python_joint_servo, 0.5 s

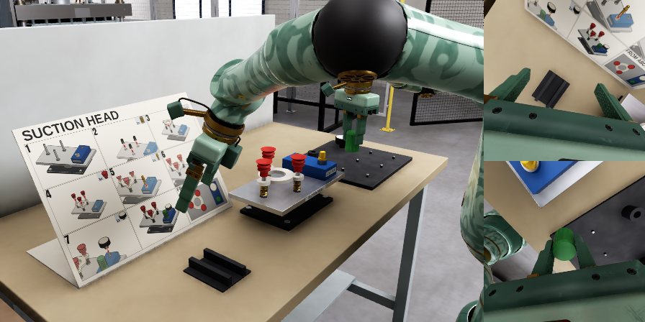R joints 73 29 -64 109 127 -140 -118, 445 -115 138, 0 0 -100, 90 -43 0, 33. L joints -51 121 43 102 -118 65 45, 551 393 153, 37 12 -92, 31 -95 0, 110. Torso joints 313. Base. Camera 75 951 482, 52 -78 -35, -83 -56 0
right.servo_j([1.267, 0.503, -1.112, 1.907, 2.209, -2.446, -2.059])
right.gripper.move(0.033)
left.servo_j([-0.890, 2.117, 0.757, 1.782, -2.058, 1.140, 0.791])
left.gripper.move(0.110)
torso.move(0.313)
base.move(0.000, 0.000, 0.000)

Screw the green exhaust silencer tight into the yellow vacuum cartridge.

right.servo_j([1.384, 0.316, -1.158, 1.729, 2.239, -2.445, -2.386])
right.gripper.move(0.023)
left.servo_j([-0.886, 2.115, 0.757, 1.784, -2.056, 1.142, 0.787])
torso.move(0.312)
